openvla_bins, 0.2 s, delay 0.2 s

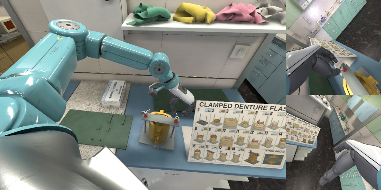R 505 210 -87, 0 72 70, 64 -54 55, 96, tips 15 -12 123, 21 106 124, 4 106 125. L 151 71 517, 0 72 69, -96 -19 20, 22, tips 15 -29 124, 24 -65 126, 6 -66 125. Base. Head 40 44. Camera 638, 0 -72 -70

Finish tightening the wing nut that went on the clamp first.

128 128 128 128 128 128 255 128 128 128 128 128 128 128 128 128 128 134 133 129 130 130 58 128 128 128 128 128 128 128 128 128 128 128 128 128 128
